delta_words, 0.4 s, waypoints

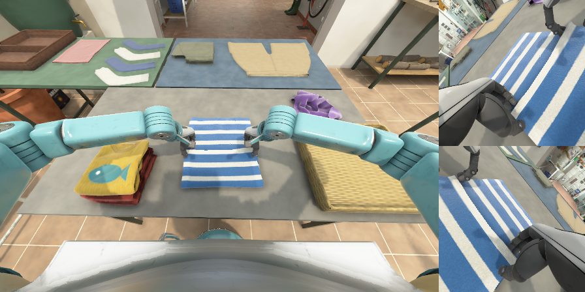R 125 489 310, 5 98 -21, -24 22 95, 35, tips 15 22 125, 21 72 125, 4 72 125. L -123 489 309, -5 98 -21, -23 -22 -95, 35, tips 15 -21 124, 21 -72 125, 4 -72 125. Base. Head 0 56. Camera 1330, 0 83 56, 100 0 0

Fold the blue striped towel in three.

R away 2 tipaway 2t500500500i500501500m501501499 L away 2 tipaway 1 close 1t500500500i500500500m500499500 B500501500 E500499
